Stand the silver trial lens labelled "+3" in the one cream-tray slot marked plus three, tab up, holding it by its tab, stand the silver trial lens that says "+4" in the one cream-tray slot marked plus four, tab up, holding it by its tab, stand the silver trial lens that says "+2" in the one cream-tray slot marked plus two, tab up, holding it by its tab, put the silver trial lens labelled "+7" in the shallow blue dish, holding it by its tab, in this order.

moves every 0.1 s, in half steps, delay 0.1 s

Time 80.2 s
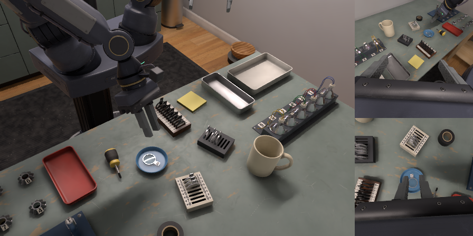C546 R488636367534586463447486417022e402543397 L527598467491554416401502512110e471530552

done
